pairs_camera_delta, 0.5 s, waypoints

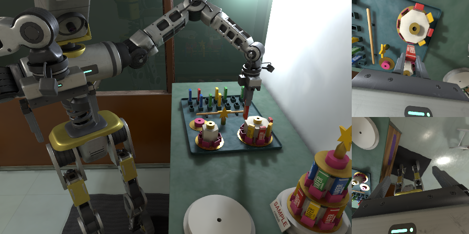R -237 19 536, 2 84 55, -82 33 -47, 110. L 298 -68 1014, 2 84 55, 7 55 -83, 26. Base. Camera 1525, -2 -84 -55

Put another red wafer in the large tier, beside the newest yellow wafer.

L: position x=+3 y=+35 z=+23 rotation rx=+0.2 ry=+0.1 rz=-0.1 grip=-2 | base forward=+0 left=+0 turn_left=+0.0
